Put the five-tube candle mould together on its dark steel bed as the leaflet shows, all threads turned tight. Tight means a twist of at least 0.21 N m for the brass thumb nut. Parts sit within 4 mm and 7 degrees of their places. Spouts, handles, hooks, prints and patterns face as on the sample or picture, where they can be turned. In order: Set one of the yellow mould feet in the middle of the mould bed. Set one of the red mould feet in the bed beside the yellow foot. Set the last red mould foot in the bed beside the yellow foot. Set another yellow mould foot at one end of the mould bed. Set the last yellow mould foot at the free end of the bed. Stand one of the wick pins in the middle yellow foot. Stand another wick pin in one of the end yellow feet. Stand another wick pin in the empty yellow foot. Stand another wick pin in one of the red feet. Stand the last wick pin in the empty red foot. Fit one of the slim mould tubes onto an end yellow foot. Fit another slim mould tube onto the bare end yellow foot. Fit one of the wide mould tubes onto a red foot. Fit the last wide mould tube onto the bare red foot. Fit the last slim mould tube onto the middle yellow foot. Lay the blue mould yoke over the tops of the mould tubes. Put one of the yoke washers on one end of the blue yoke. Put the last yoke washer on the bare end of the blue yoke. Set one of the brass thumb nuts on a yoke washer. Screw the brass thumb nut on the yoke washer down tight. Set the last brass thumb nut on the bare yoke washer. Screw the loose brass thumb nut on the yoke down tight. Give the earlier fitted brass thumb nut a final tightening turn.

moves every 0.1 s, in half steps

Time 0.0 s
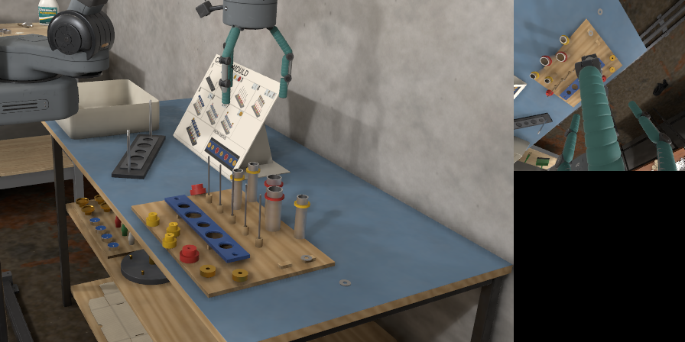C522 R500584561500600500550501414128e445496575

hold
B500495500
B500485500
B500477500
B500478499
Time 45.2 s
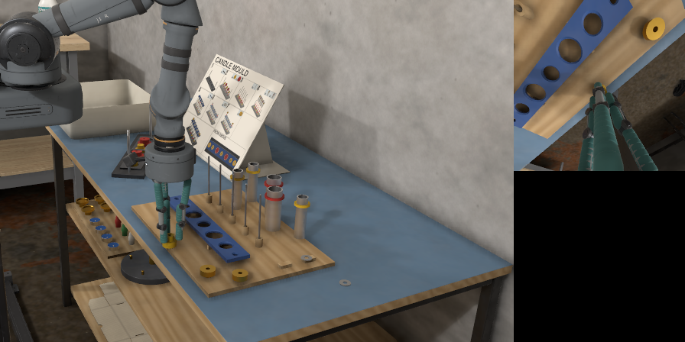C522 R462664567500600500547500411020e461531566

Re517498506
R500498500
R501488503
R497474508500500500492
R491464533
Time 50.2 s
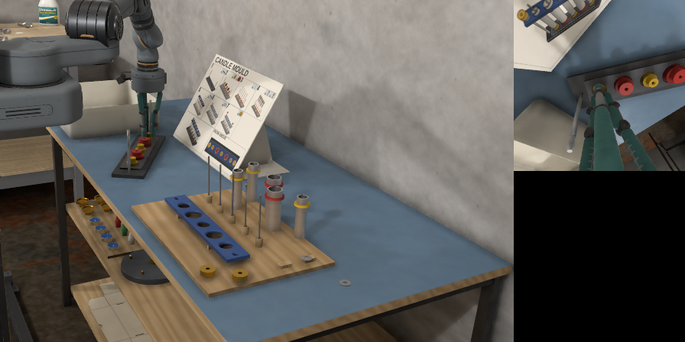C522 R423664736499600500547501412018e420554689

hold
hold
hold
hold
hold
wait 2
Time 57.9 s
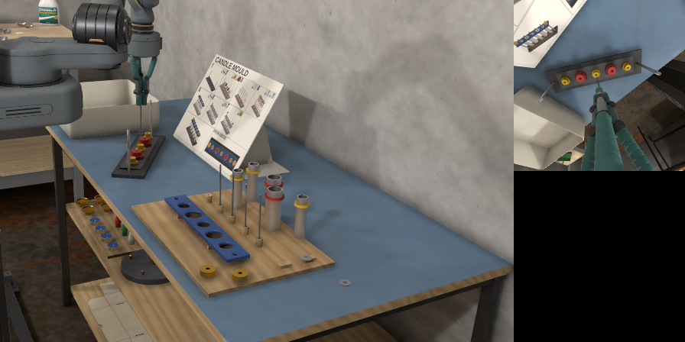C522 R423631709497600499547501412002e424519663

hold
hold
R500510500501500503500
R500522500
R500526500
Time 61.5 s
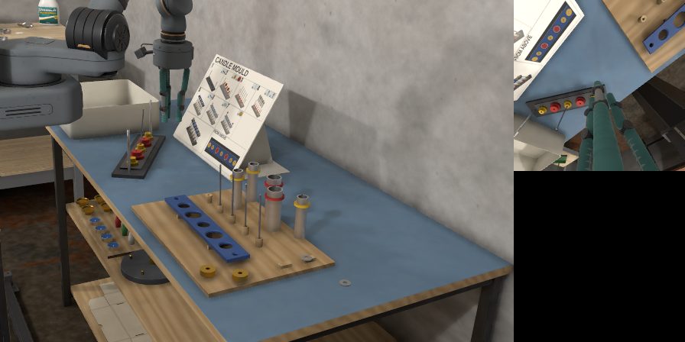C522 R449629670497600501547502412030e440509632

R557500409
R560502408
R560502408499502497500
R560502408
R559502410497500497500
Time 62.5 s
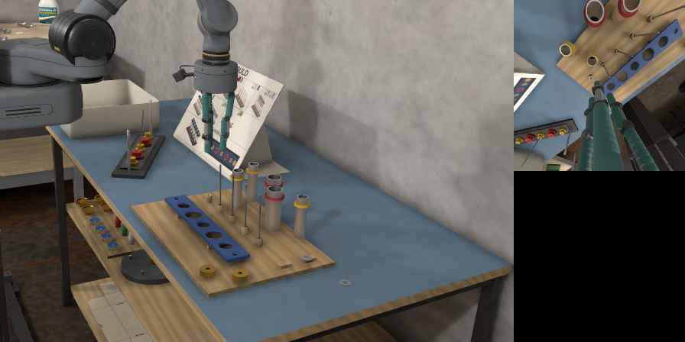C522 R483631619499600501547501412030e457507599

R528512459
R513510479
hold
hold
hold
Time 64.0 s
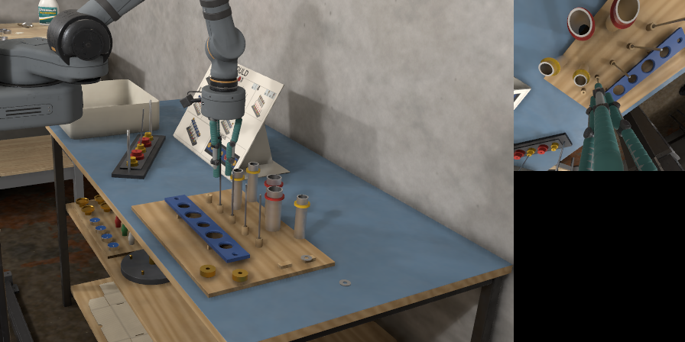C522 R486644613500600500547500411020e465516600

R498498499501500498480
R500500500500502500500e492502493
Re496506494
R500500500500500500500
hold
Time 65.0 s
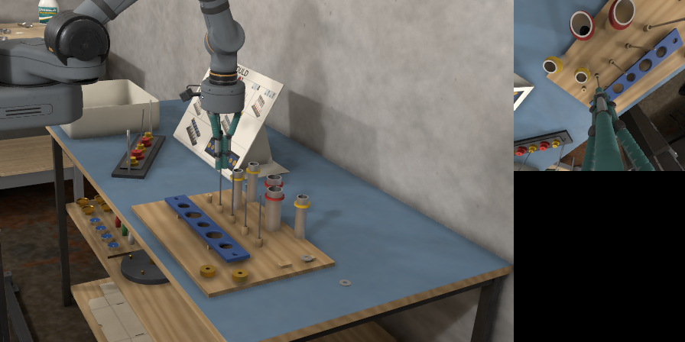C522 R486640613500600500547500412002e462513598

R468470532
R451478551
R435482569
R428484577499500502500
R425486579
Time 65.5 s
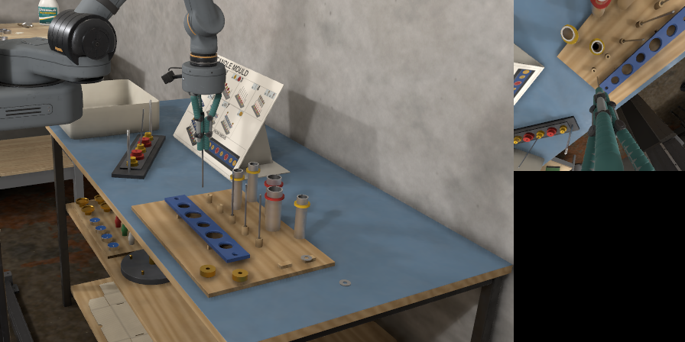C522 R472633628500600500547500412002e452507607

R425488579501500503500
R425490579501500504500
R425488580
R425488580
R425490580501500503500
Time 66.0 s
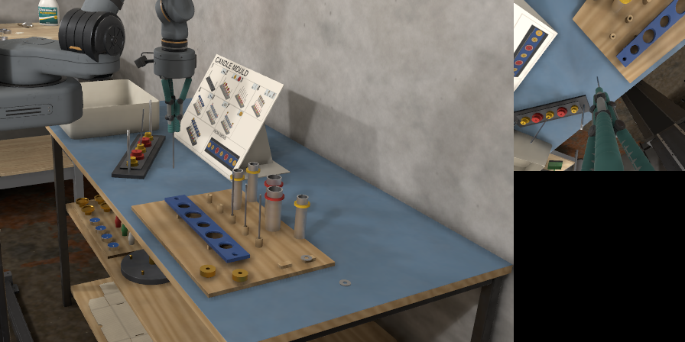C522 R452629649499600499546500411002e440505621

R425490579
R425492579503500503500
R425494580
R425496579501500503500
R432504572
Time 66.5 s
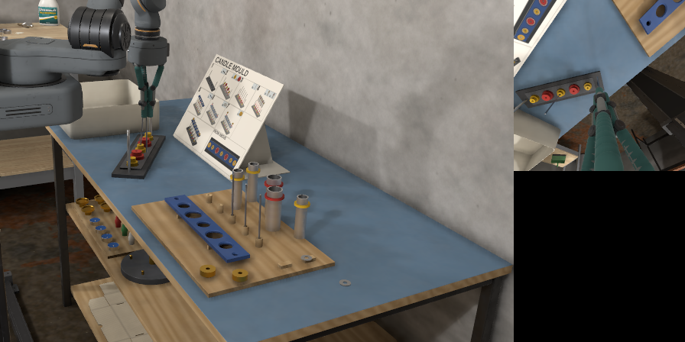C522 R433628668498600500546501411002e429506635

R439510564e468522544
R458516543501500503500
R478518522
hold
R499504502
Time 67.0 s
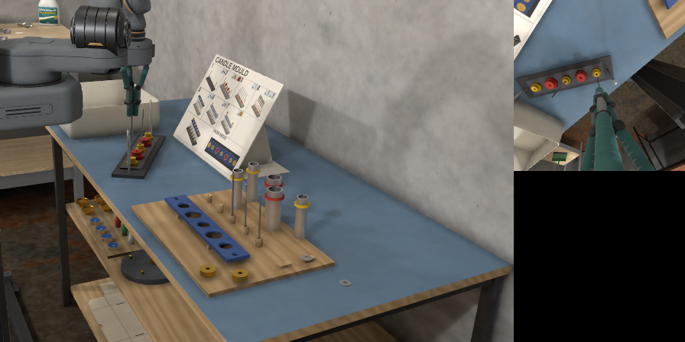C522 R421631681496600500546502411002e424510644

hold
hold
R503510499
R503522499
R502526501
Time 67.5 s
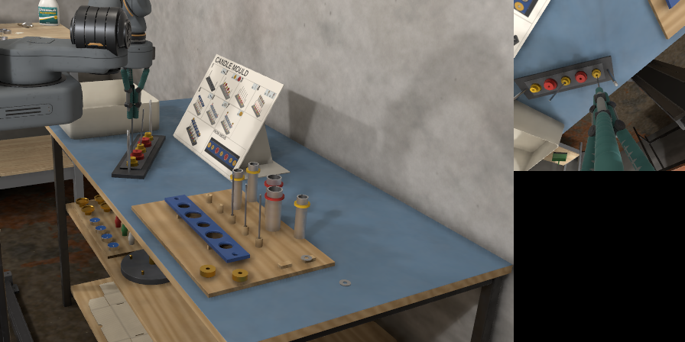C522 R422633681496600500546502411002e424512645

R500524500
R500520500
R498518499
R500516500
R500514500
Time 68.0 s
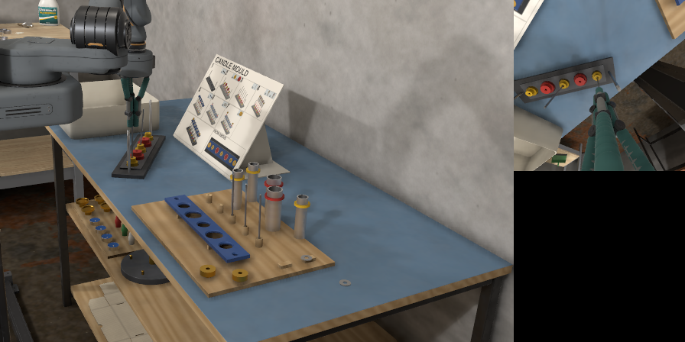C522 R422639681496600500546502411002e424515648

hold
hold
R500502500499500502524
hold
hold
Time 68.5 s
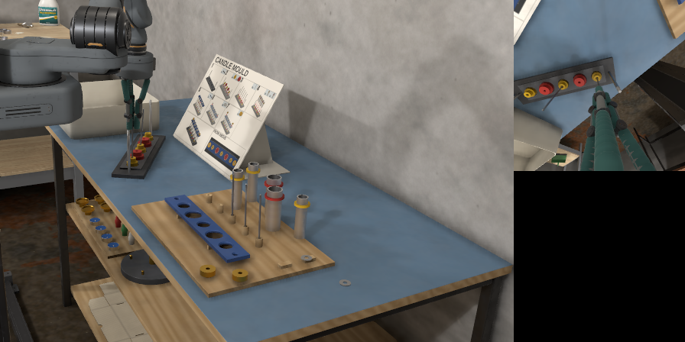C522 R422640680496600500546502411012e425516649

hold
hold
hold
hold
hold
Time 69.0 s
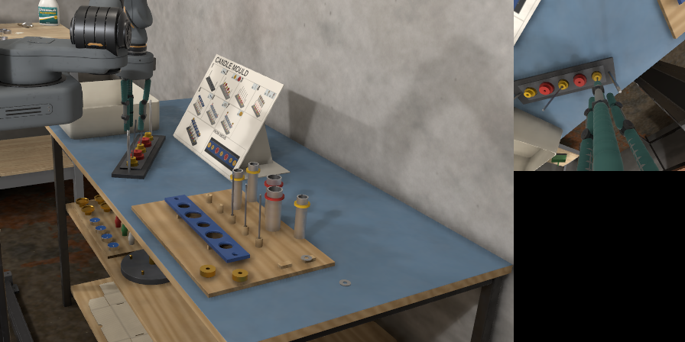C522 R422640680495600500546502411030e425516649

R500496500
R500484500
R500472500
R503462497
R509458492
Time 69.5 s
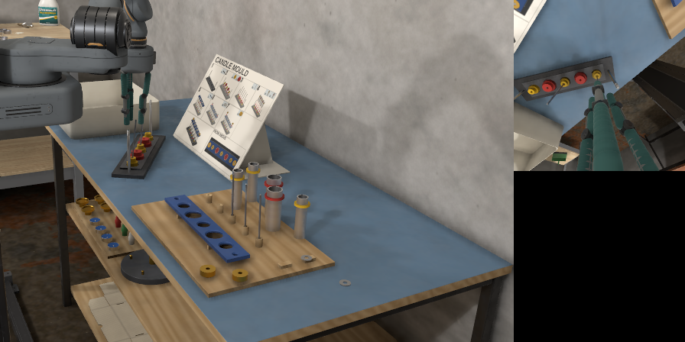C522 R422636681495600500546502411030e425512646

R524468472
R544480449
R561490430501500498500
R571494418
R575498415
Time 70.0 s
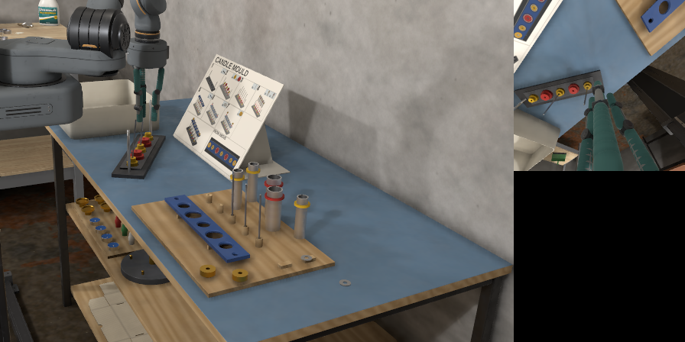C522 R433629669496600501546502411030e432506632

R575500415
R575502415497500497500
R575502415
R575500413
R575502413499500497500
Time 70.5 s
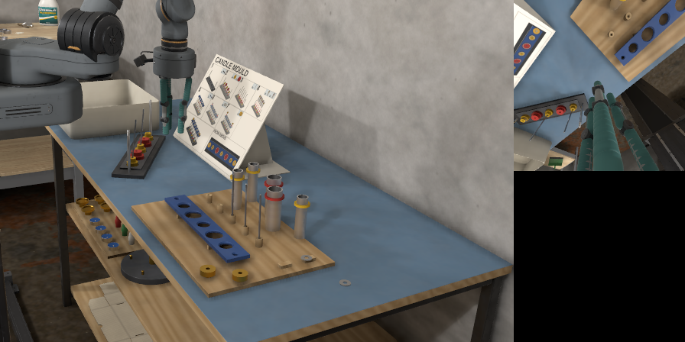C522 R455629643497600500546502411030e443504616

R575502413
R576502416
R576502416499500497500
R575502415499500496500e529510438
R575502415
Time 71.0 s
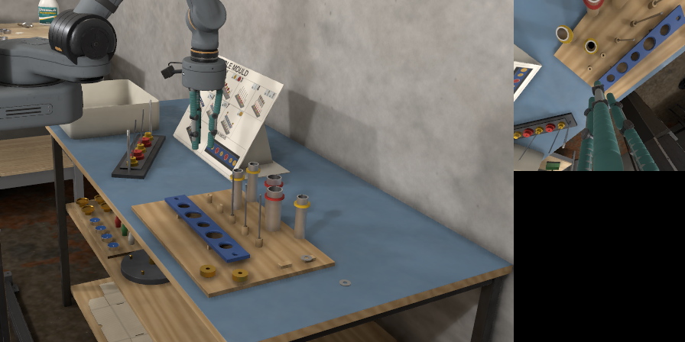C522 R476630620498600501547501412030e453505600

R575504415
R571508420499500497500
R563510430
R544512449
R527512471
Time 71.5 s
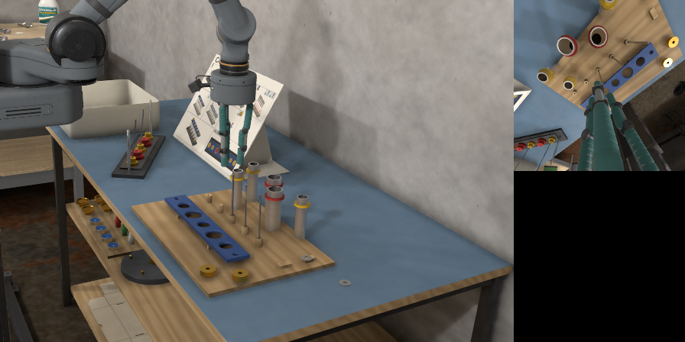C522 R492631602499600501547501412030e462510587

R512508489
hold
R500500500
hold
R500502500498500499490
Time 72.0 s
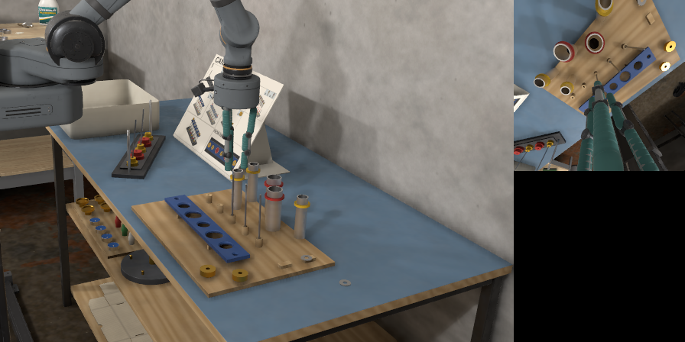C522 R495633599500600500547501412030e463510586

R499512502
R499524502
R500534500
R500538500
R500534500
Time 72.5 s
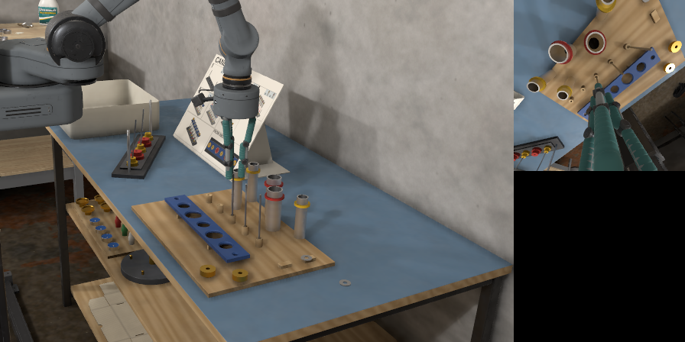C522 R494640599500600500547500412020e466515588

R500528500
R500516500
hold
hold
R500500500500500500480
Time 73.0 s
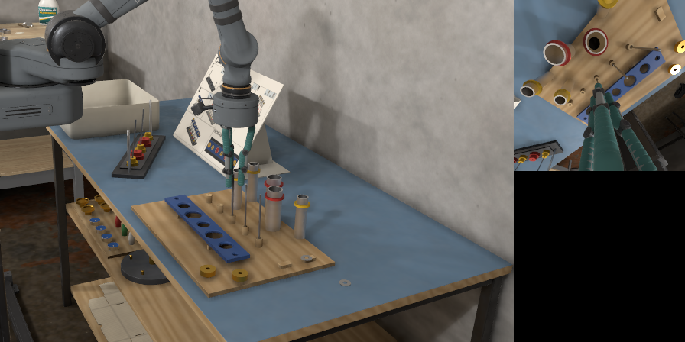C522 R494644599500600500547500412020e468517589

R500500500500502500500
hold
hold
R500500500500498500500
R500498500
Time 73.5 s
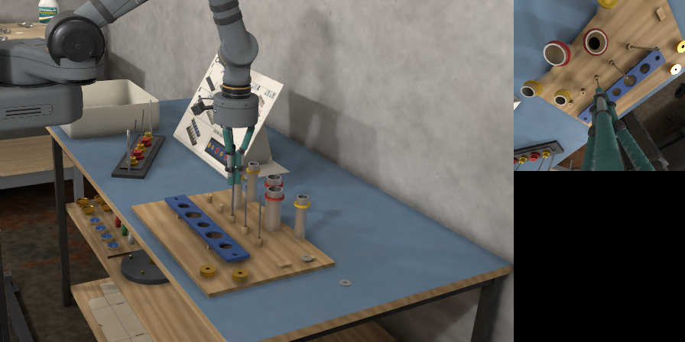C522 R495644599500600500547500412003e468517589

R500486500
R500474500
R496464505
R491458516
R477462543
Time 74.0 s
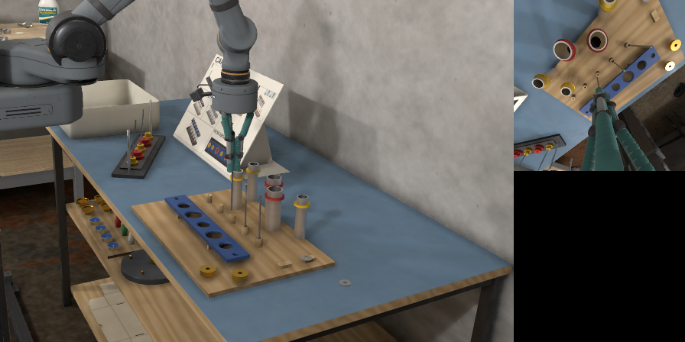C522 R494636601500600500547500412002e464512589

R464472570
R456482589
R451488596e470494558
R451492597
R451494597
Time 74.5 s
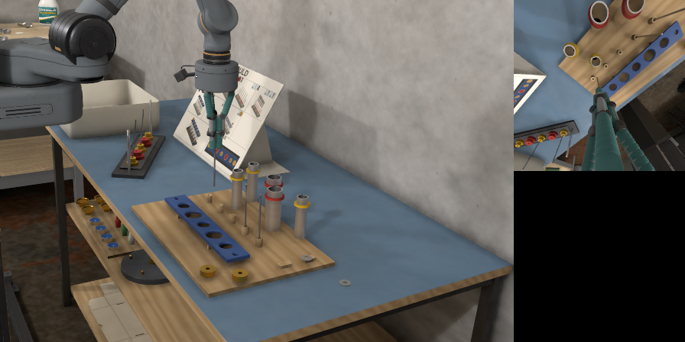C522 R481631626500600499547499412002e456508603

R451498597503500503500
R451498597
R451498597
R451498597
R451498597
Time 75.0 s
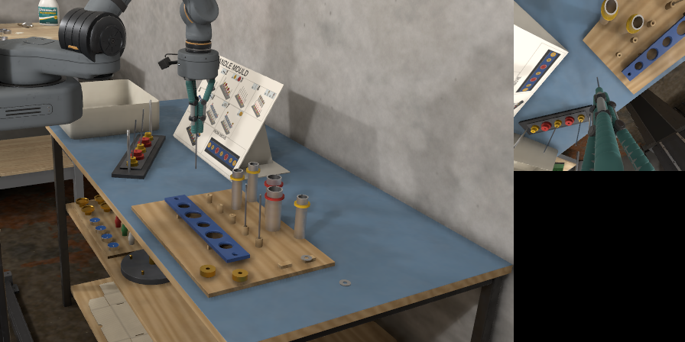C522 R467630652499600500547500412002e449508621

R451498597
R451496597
R451496597501500503500
R451498597
R451498597
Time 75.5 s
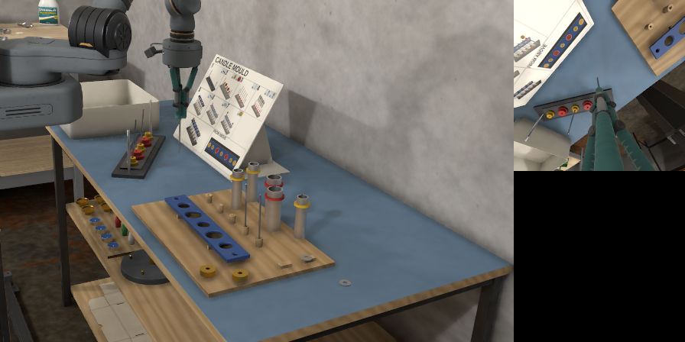C522 R453630679498600499547500412002e442512639

R451498597
R451498597e470528558
R451498596e470530558
R451496596502500501500e470526564
R453498598
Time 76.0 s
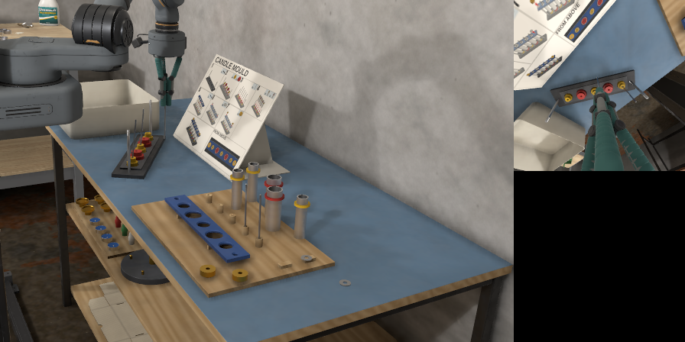C522 R441629702498600499547500412002e434518657

R450500599
R451500597502498501500
R451500596
R456504589502500501500
R461506580
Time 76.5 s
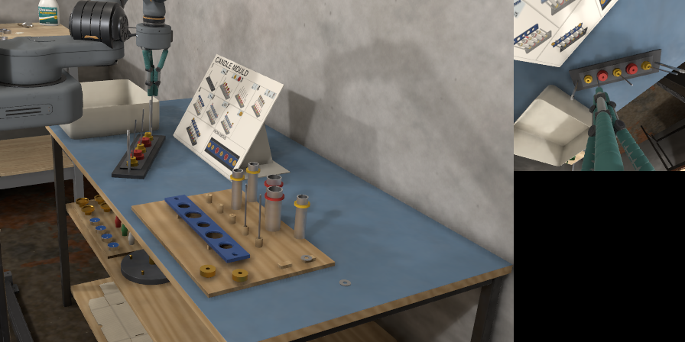C522 R427630730497600499547500412002e425528676

R472510558
R484510535
R496506513
hold
hold
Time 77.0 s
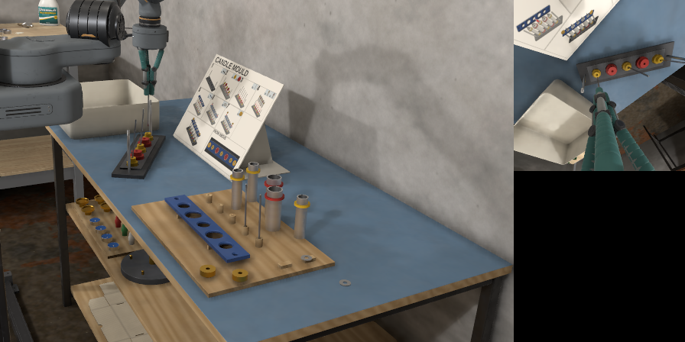C522 R424631737497600500547501412002e421533683

hold
R500512500
R500522500
R501526498
R500524500
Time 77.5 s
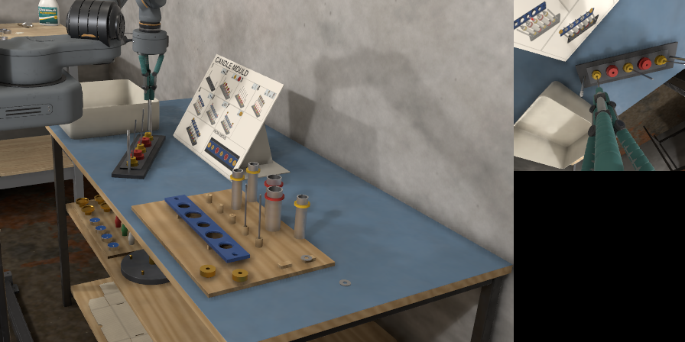C522 R424636736497600500547501412002e422535683

R500520500
R500518500
R500516500
R500514500
R500508500
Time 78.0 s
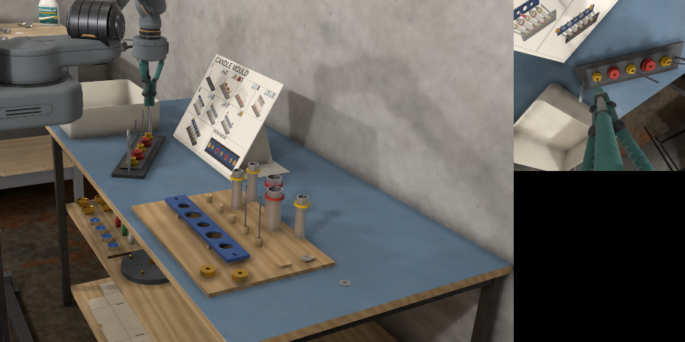C522 R424640737497600500547501412002e422538684

hold
hold
R500502500500500500524
hold
hold
hold
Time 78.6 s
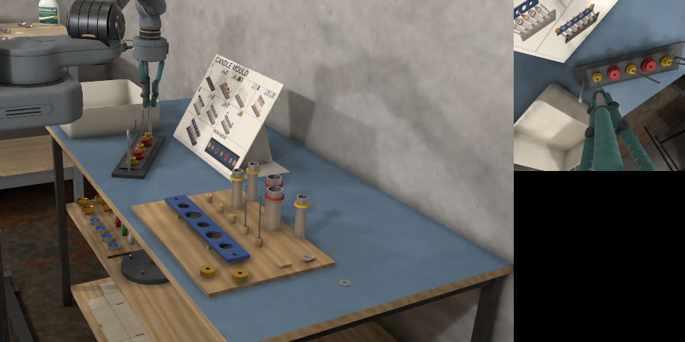C522 R424640736497600500547501412020e422538684

hold
hold
R500498500
hold
R500490500
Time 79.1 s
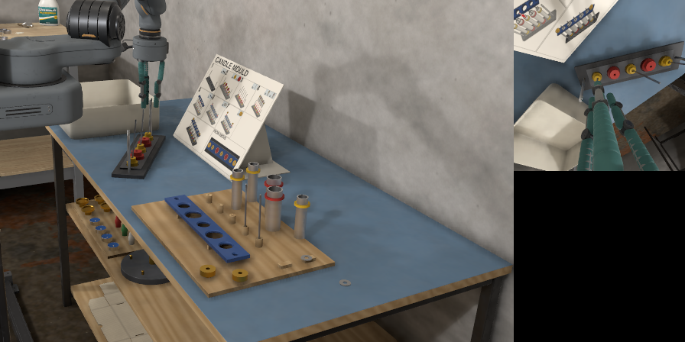C522 R424640736497600500547501412030e422538684

R500478500
R503466499
R504458495
R511462480
R523474455
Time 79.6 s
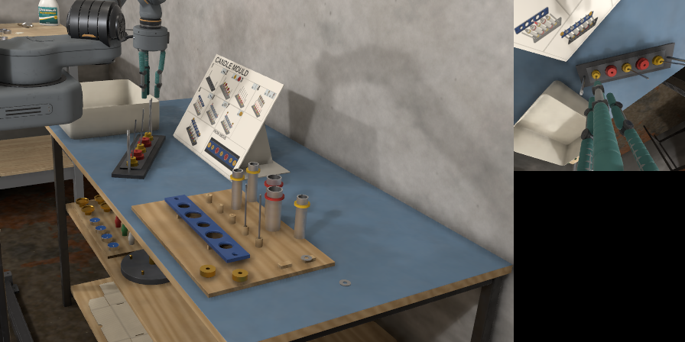C522 R425631735497600500547501412030e422532681

R536484430
R547492410
R550496401
R550498399e538466424
R550498399e537472422
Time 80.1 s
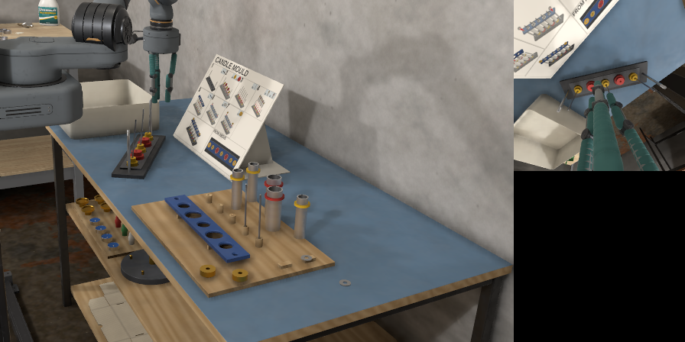C522 R437629712497600501547502412030e431521663

R552500399498500499500
R552502399
R550502399
R550500399
R552500399498500499500
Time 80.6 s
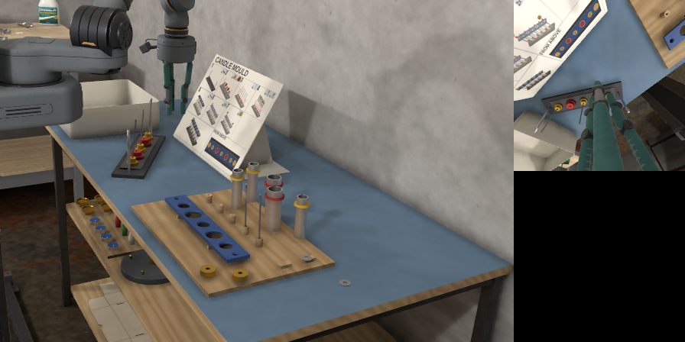C522 R451629684498600501547502412030e440513643

R552502399
R550502399
R550500399498500499500
R552500399
R552502399
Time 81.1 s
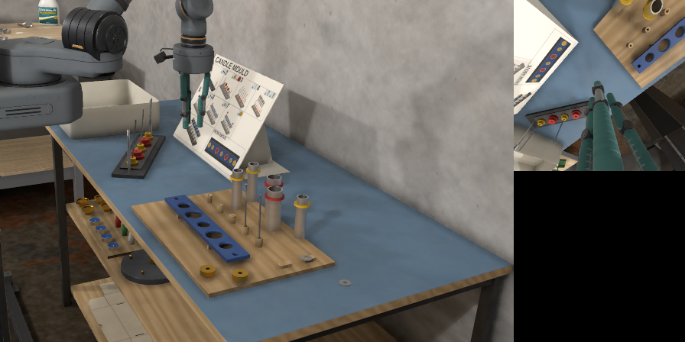C522 R464629659498600500547501412030e448509625

R552502399
R550500399499500497500
R550500399
R552500399
R552502399
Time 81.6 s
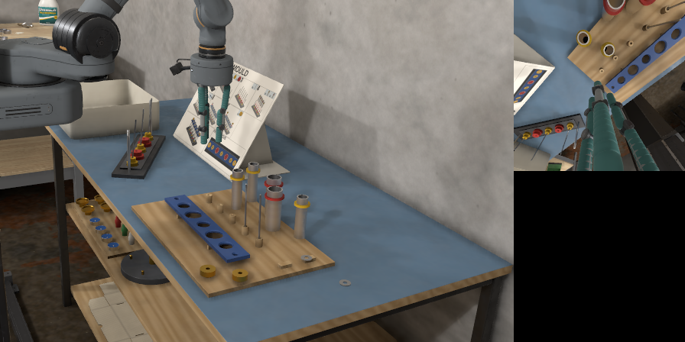C522 R480629629499600501547501412030e455507606

R552502399
R552502399e519506430
R550502401
R550502399
R551506403499502497500
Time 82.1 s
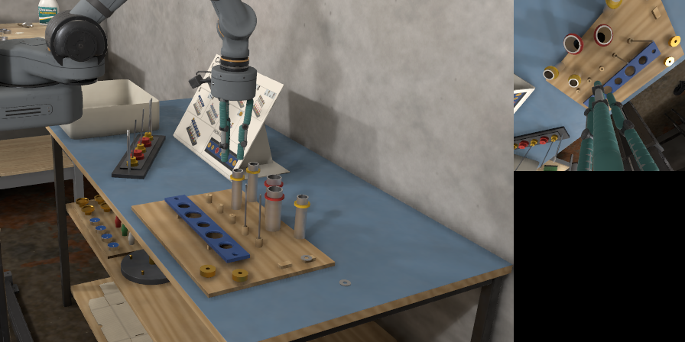C522 R494630602499600501547501412030e461509588

R547508410
R537510428
R524512453
R512510477
hold
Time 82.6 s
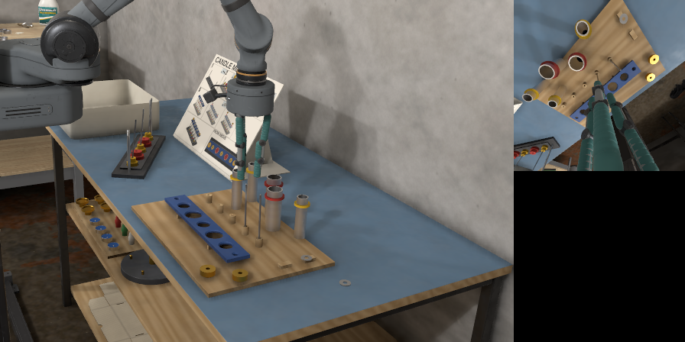C522 R502633586500600501547501411030e466513577

hold
hold
hold
R499514502500500500490
R499526502
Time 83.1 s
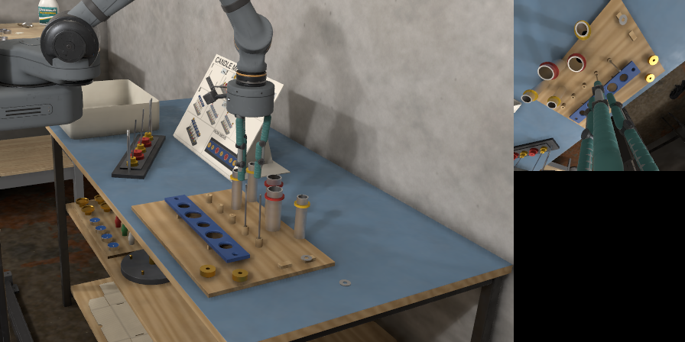C522 R502633585500600500547500411030e466513578

R500536500
R500538500
R500536500
R500528500
R500514500
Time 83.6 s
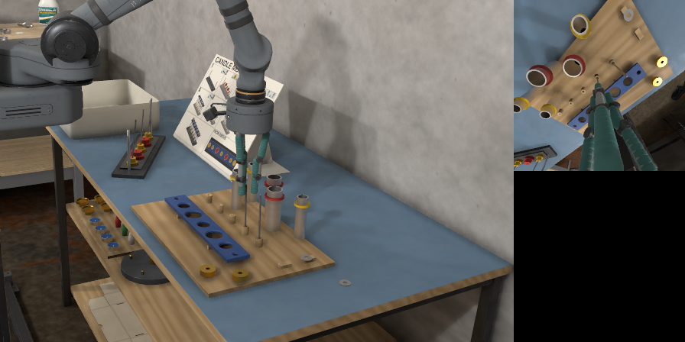C522 R502643586500600500547500411020e471519579

R500504500
hold
hold
R500500500500500500480
hold
hold
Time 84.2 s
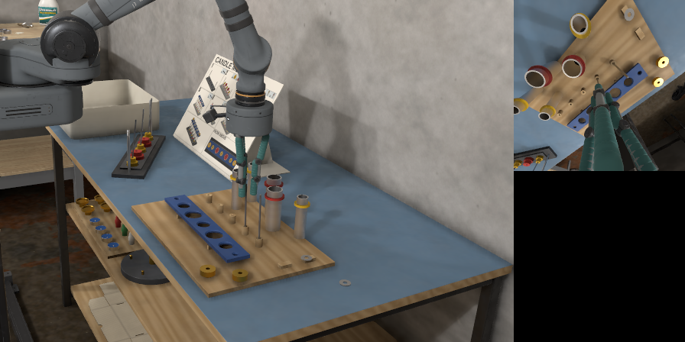C522 R502644586500600500546500411017e471519579

hold
hold
R500498500
R500486500
R499472502
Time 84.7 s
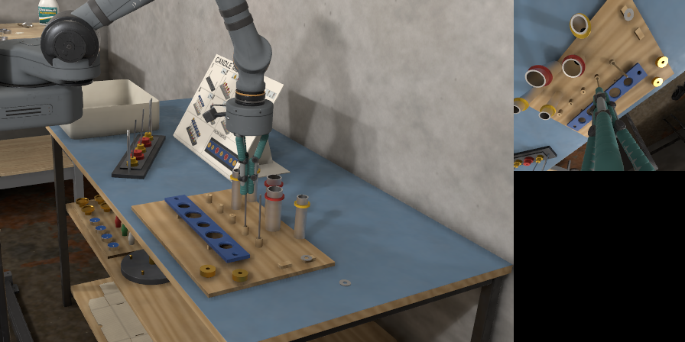C522 R502643586500600500546500411003e471518579

R494462506
R486458516
R471464543
R452472568
R441482584e464476551
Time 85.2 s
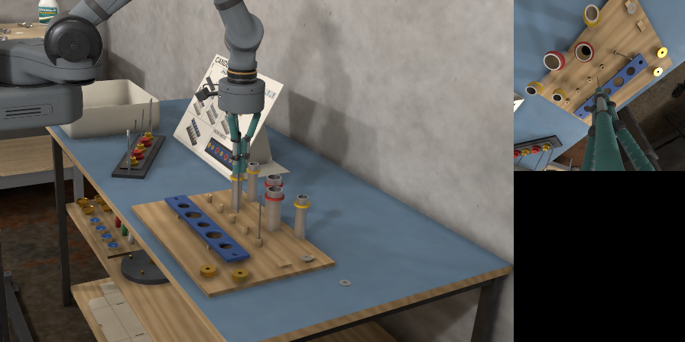C522 R498633592500600501546500411002e463510584

R435488588e465482554
R434492590e467486556
R434494590501500503500e468490557
R434496592
R434498592
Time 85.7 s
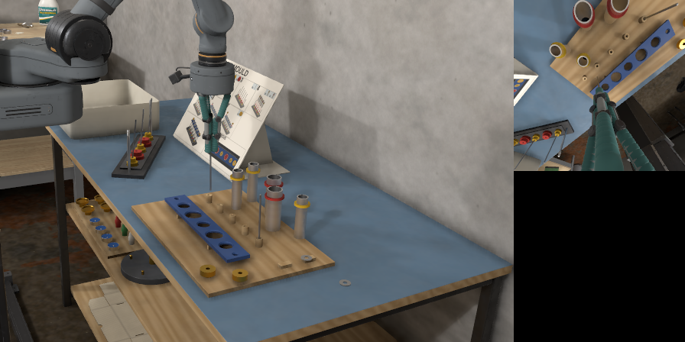C522 R480631616500600500546500411002e453506599

R434498592501500503500
R434498592
R434498592501500504500
R434496590
R436496591
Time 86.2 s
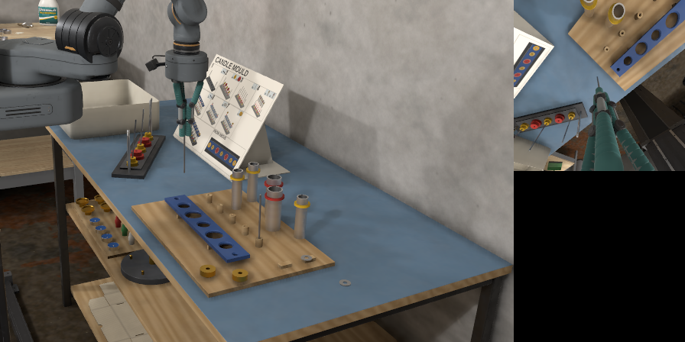C522 R460630643498600499546500411002e445505617

R434498590
R434498592501498503500
R434496590
R436496591e465516554
R434498592504500501500
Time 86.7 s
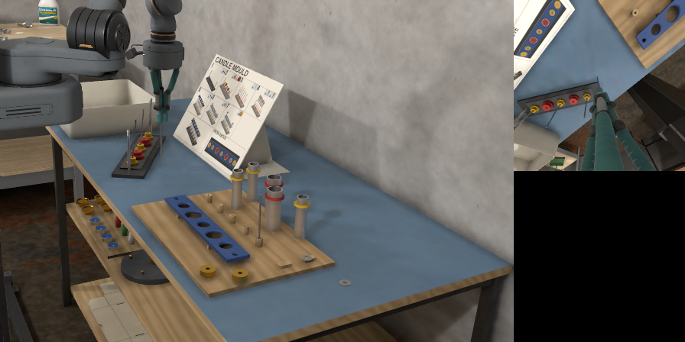C522 R442629668498600499547500412002e435507634

R434500590
R436500591
R440504585
R446506575
R461508553501500503500
